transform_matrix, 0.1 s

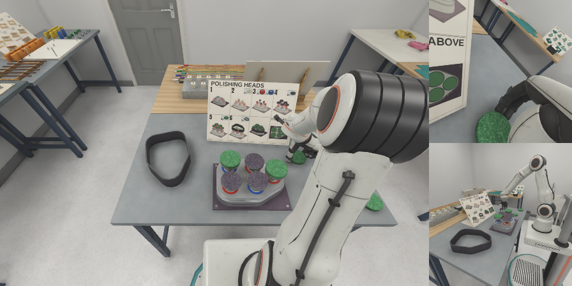R 542 -260 21, 0 0 -100, 36 -93 0, 79, tips 21 14 177, 34 115 178, 9 113 178, -14 57 94, -30 56 84. Base. Camera 20 154 713, 66 -2 -75, -3 -100 0
matrix: 0.931 0.365 0.001 0.542 0.365 -0.931 -0.001 -0.260 0.000 0.002 -1.000 0.021; gripper: 0.079; thumb: 0.021 0.014 0.177; index: 0.034 0.115 0.178; middle: 0.009 0.113 0.178; ring: -0.014 0.057 0.094; little: -0.030 0.056 0.084
base: 0.000 0.000 0.000

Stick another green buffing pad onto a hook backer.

matrix: 0.931 0.365 -0.001 0.542 0.365 -0.931 0.003 -0.257 0.000 -0.003 -1.000 0.033; gripper: 0.069; thumb: 0.022 0.025 0.176; index: 0.033 0.110 0.177; middle: 0.009 0.110 0.177; ring: -0.014 0.057 0.092
